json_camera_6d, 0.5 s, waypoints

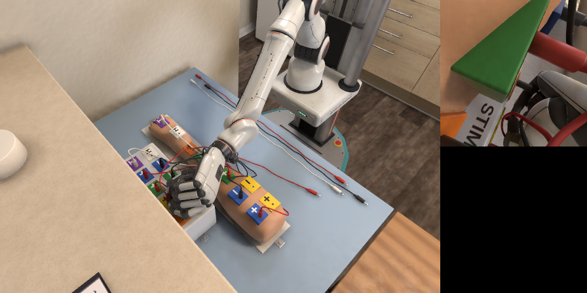R -148 147 805, -94 34 10, 20 75 -62, 0, tips 24 54 155, 26 78 157, 9 64 89, -14 61 80, -32 60 72. Base. Camera 860, -3 -62 -79
{"arm": {"position": [-0.148, 0.147, 0.805], "rotation": [0.286, 0.563, 0.775, 0.204, 0.755, -0.623], "gripper": 0.000, "thumb": [0.024, 0.054, 0.155], "index": [0.026, 0.078, 0.157], "middle": [0.009, 0.064, 0.089], "ring": [-0.014, 0.061, 0.080], "little": [-0.032, 0.060, 0.072]}, "base": [0.000, 0.000, 0.000]}

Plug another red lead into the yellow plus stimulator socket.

{"arm": {"position": [-0.147, 0.155, 0.816], "rotation": [0.295, 0.556, 0.777, 0.204, 0.758, -0.619], "gripper": 0.000, "thumb": [0.028, 0.077, 0.141], "index": [0.032, 0.055, 0.142], "middle": [0.009, 0.064, 0.088], "ring": [-0.014, 0.061, 0.079], "little": [-0.031, 0.060, 0.072]}, "base": [0.000, 0.000, 0.000]}
